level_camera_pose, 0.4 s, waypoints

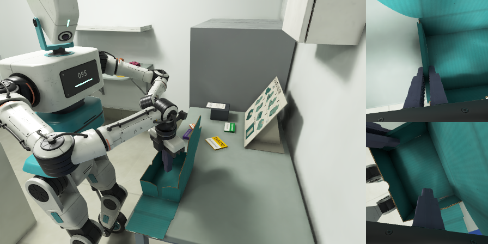R -56 537 651, -1 99 17, 67 13 -73, 0. L -49 601 814, 35 93 -12, -27 -2 -96, 10. Base. Camera 650, 0 47 88, 100 0 0
R486634413499599517567513427000 L488650454535593488473498404010 B500500500

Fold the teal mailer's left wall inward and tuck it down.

R490634423504596528522526406000 L488651454535593488473498404004
